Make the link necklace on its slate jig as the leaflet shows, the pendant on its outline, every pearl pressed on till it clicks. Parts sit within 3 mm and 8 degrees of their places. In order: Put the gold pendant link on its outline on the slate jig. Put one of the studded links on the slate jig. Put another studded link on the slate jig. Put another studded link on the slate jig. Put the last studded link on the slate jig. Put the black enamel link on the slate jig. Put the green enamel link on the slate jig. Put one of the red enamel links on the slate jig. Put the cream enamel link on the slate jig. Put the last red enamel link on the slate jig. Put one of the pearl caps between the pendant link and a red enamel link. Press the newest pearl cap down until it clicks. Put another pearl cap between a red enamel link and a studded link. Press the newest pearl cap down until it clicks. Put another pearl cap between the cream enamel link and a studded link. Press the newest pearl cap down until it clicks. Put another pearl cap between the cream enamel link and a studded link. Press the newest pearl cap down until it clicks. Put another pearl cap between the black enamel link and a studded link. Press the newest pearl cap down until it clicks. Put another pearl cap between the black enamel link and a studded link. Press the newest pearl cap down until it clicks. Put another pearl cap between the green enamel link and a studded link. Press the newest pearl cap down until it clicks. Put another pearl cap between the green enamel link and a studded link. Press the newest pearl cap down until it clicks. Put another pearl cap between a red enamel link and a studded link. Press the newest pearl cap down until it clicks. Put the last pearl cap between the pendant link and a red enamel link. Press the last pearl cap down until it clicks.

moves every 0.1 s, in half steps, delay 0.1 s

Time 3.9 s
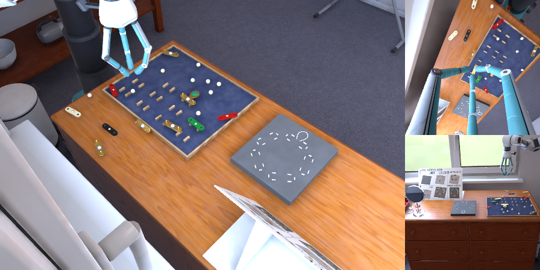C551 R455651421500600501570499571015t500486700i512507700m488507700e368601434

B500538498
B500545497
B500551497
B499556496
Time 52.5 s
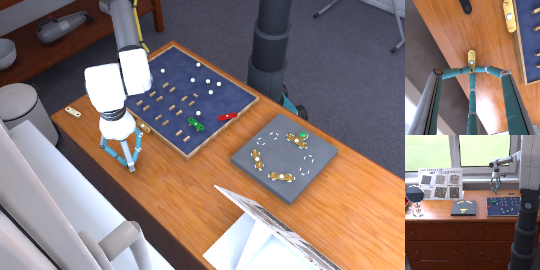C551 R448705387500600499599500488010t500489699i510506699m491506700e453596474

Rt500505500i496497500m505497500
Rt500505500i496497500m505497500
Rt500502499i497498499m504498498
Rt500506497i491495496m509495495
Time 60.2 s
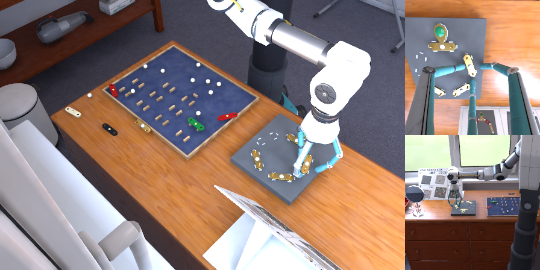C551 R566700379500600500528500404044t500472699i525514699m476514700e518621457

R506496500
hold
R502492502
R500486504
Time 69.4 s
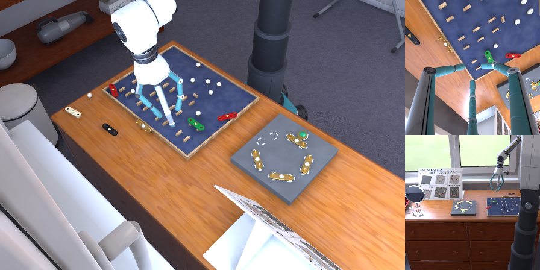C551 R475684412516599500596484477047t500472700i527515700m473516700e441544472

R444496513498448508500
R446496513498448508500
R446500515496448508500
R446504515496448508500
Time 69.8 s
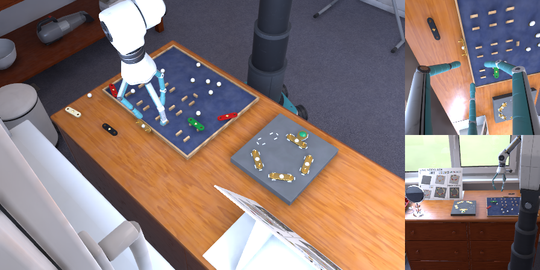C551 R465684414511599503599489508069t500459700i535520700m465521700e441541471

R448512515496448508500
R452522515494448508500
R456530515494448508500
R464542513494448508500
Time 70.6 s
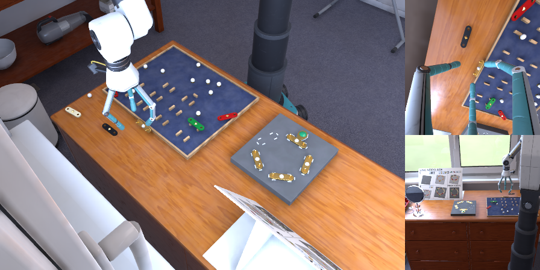C551 R449695418501600501575498566069t500459700i535520700m465521700e439549474

R500514504
hold
hold
hold
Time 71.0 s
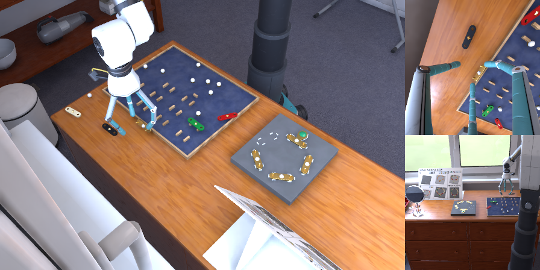C551 R449699418500600500570500571069t500459700i535520700m465521700e438555477

R502496504
hold
hold
R504494504
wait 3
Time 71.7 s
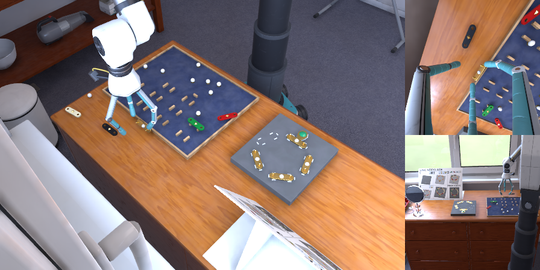C551 R449699418500600500570500571069t500459700i535520700m465521700e438555477

R502506502
R502514500
R502520502e491568534
R502520502e493564532
R500516504e496554524
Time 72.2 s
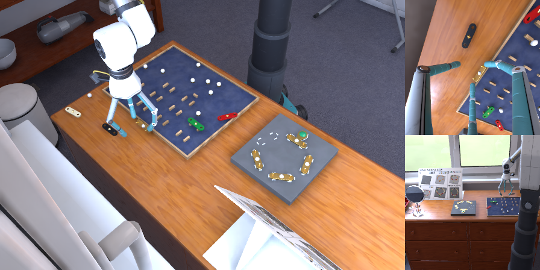C551 R449701417500600500570500571069t500459700i535520700m465521700e437560480

R502510504
R502504502
hold
hold
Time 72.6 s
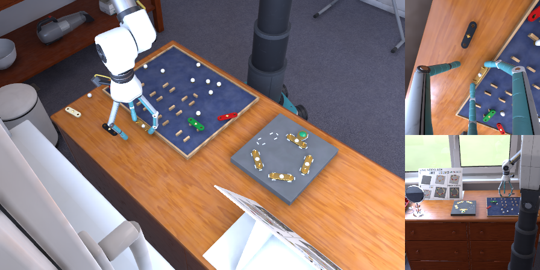C551 R449704417500600500570500571069t500459700i535520700m465521700e436566482

Rt500503500i497498500m502498500
Rt500505500i496497500m504497500
Rt500505500i496497500m504497500
Rt500505500i495497500m505497500
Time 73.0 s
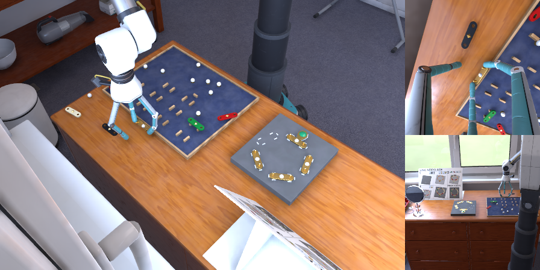C551 R449704417500600500570500571062t500463700i532518700m468519700e436566483

Rt500505500i495497500m505498500
Rt500502499i497499499m503499499
Rt500505499i492496498m508496498
Rt500505499i491496498m509495498
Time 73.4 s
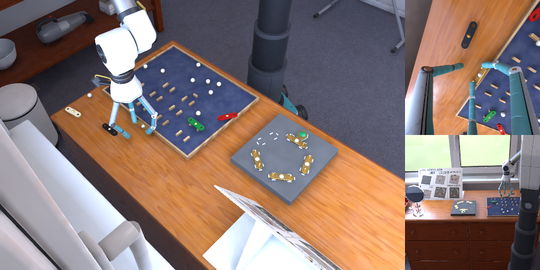C551 R449704417500600500570500571054t500468699i530516700m470517699e436566482

Rt500504499
hold
Rt500497501i498502500m503502500
Ri497502500
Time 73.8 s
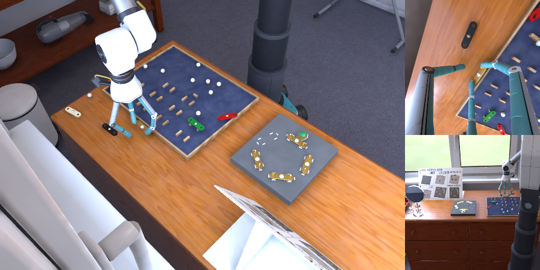C551 R449704417500600500570500571049t500473698i529514699m471514699e436566482

Rt500497501m504502500
Ri495501500m505501500
hold
Ri494500500m506501500
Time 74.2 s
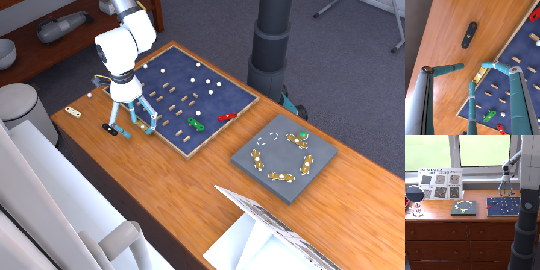C551 R449704417500600500570500571053t500469699i529516700m471516700e436566482

hold
Ri493499499m507500499
Rm507499499
R500496504498500502500m508499499
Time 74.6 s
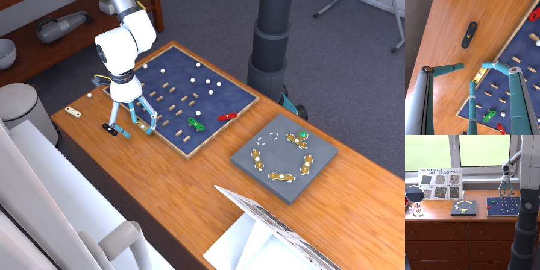C551 R449704417500600500570500571053t500469699i529516700m471517700e436566482

R500492504492500510500i492499498
R500490504484500516500m509499499
R502488504476500522500i491499498
R502490504472500526500m510498498
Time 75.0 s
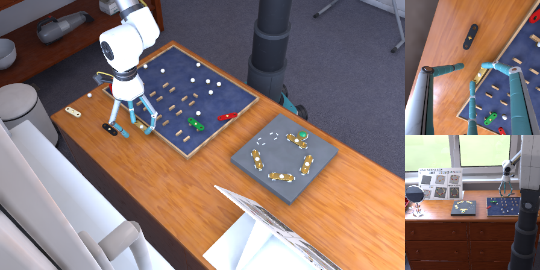C551 R448704417495600496570506571052t500469699i529516700m471517700e436563482

R504492504470498528500
R504496504468498529500i490498498m510497498
R504498504466500529500m511497498
R506498506468500527500
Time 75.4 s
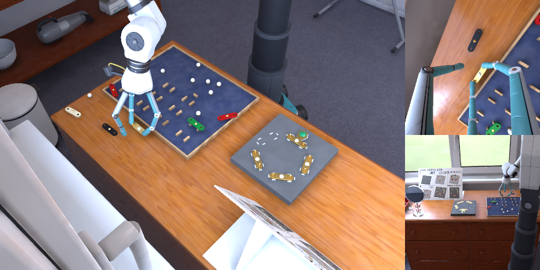C551 R447703416479596481567528569052t500469699i529516700m471516700e436561482

R508498506472500524500i489498498
R508498506478500518500t500495500i493501498m507500498
R506498504486500512500t500491500i497503499m503503498
Rt500493500i498504499m502503498
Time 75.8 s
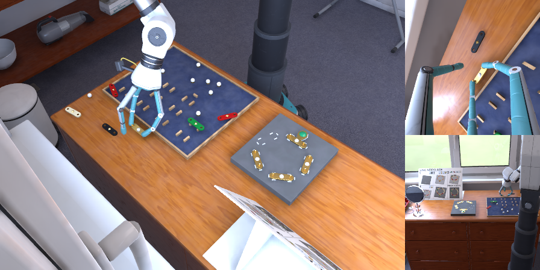C551 R447702416466588466562548562053t500468699i529516700m471516700e434571490

Ri499503499m501503498
R500498502i499501499m501502499
Ri500501500m500501500
R500496502500500498500m499500501
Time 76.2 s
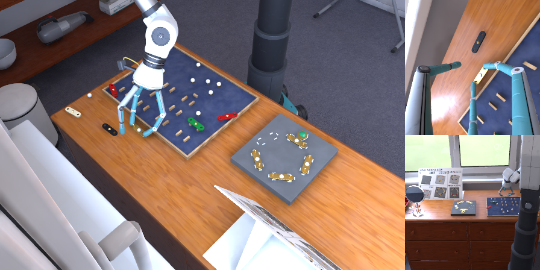C551 R447702416464586463560552561062t500461699i530520699m470520698e434574492

R498488500504500496500i501500500m499500501
R496480498510500490500t500503500i500497500m498499501
R496474496520498482500t500504500i496495500m504495500
R498472494524502478500t500500501i501499500m499498500
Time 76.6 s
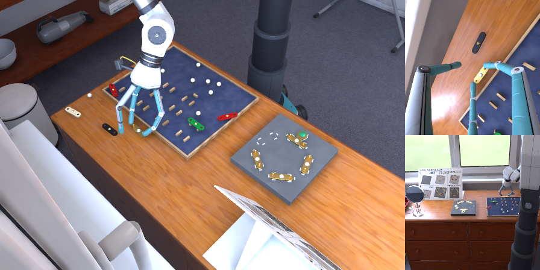C551 R447701416467588466562547562062t500463699i531519699m468520699e434570489

R506474492522514478500t500504500i497498500m503497500
R512482494520524480500t500509500i494496501m507496501
R516488498518532480500t500513500i491494501m510494501
R516492500516536480500t500512500i490494500m510494500e492534524
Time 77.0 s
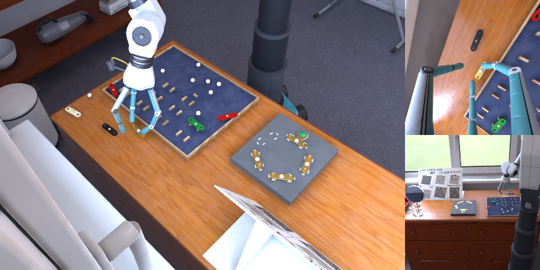C551 R448698415477595480572531562047t500470700i525515700m474515700e438555477

R516492500516536480500t500512500i489494500m511494500
R518494498514536478500t500503499i496498499m504498499
R518496500512536478500t500501500i500499500
R516498500512536478500t500504500i497498500m503498500
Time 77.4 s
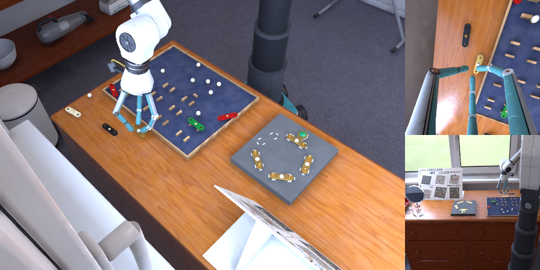C551 R452698415486599492587516547024t500481699i516509699m484509699e436560480

R514504500510536478500t500504499i495497499m506497499
R510506502508532478500t500501500i499500500m500500501
R506504504506522486500t500499500i500501500m499500500
Rt500504500i496497499m504497499
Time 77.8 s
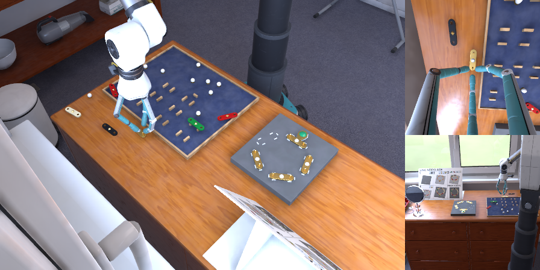C551 R454699414497600499595503530017t500485699i513507699m488507699e436566483

R502498504t500502500i498499500m502499500
Rt500502499i497498499m504498499
Rt500499501i501501501m499501501
hold
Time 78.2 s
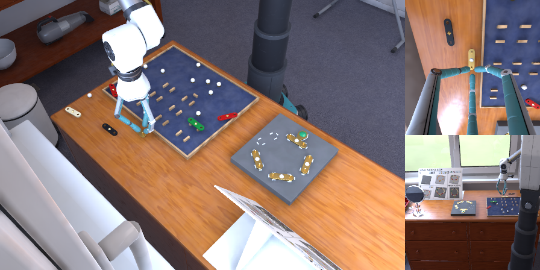C551 R455700415500600500597500526012t500487699i511506699m490506699e436567483

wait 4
R498504502498504500500
R496512502498506498500
R496518504
R498516504500504500500
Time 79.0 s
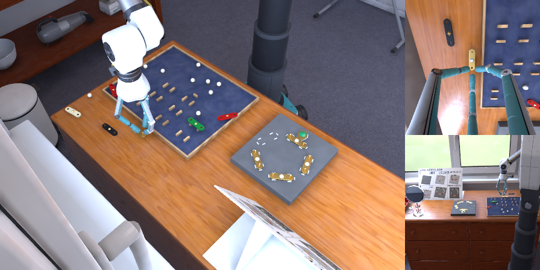C551 R454701414500600500597500524014t500486700i512507699m489507700e436569484

R500512502
R502510502t500504500i498498500m503498500
Rt500506500i496497500m505497500
Rt500506500
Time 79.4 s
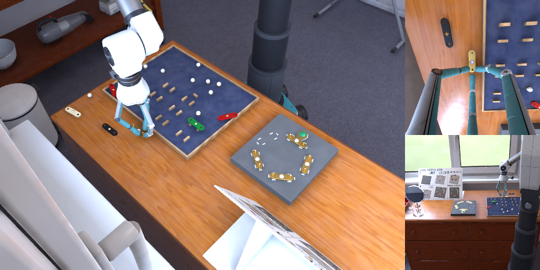C551 R454704414500600500597500523013t500487700i511507699m489506700e437574486

Rt500506500i496498500m505497500
R502496504t500506500i496498500m505497500
Rt500502499i499500499m501499499
Rt500505497i494496497m506496497
